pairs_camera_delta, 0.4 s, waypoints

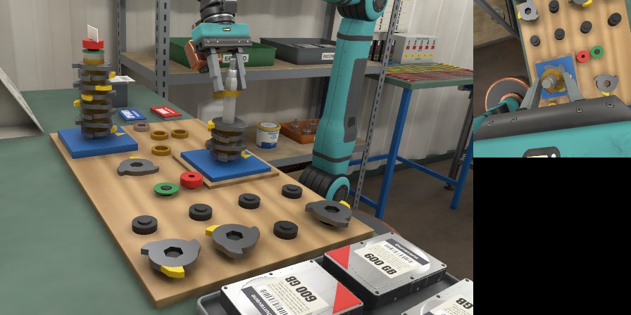R -14 -146 890, 17 98 -1, -85 14 -51, 43. Camera 1255, 8 -92 -38

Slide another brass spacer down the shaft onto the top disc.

position x=-5 y=+50 z=+21 rotation rx=-0.1 ry=-0.4 rz=-0.1 grip=-12
